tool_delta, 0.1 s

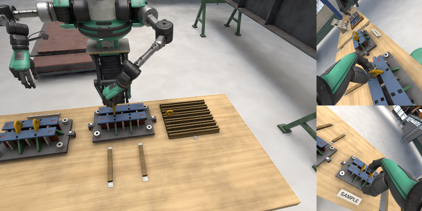R -543 525 698, 0 100 0, 20 0 -98, 52, tips 15 13 124, 24 80 125, 6 80 125, -10 40 66, -21 39 60. L -195 637 686, 1 100 2, 98 -2 19, 2, tips 14 -39 125, 24 -56 125, 6 -57 125, -10 -43 56, -22 -42 51. Base. Camera 794, 3 68 73, 100 -4 0

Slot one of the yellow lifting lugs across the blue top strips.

R500500500t500500500i500500500m500500500r500500499l500500500 L500500503501499498498t503482493i498509496m500508496r500500500l501500500 B500500500
